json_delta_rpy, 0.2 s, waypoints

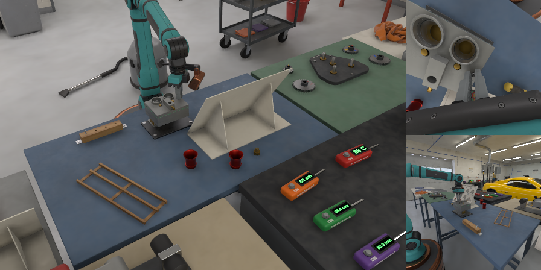R 511 116 129, -1 1 -100, -89 45 2, 8. Base. Camera 1912 -7 1030, -77 12 -62, 16 99 0

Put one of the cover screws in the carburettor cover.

{"arm": {"position": {"x": -0.6, "y": 0.0, "z": -2.0}, "rotation": {"roll": -0.8, "pitch": -0.8, "yaw": -22.0}, "grip": 0.00}, "base": {"forward": 0.0, "left": -0.2, "turn_left": 0.0}}
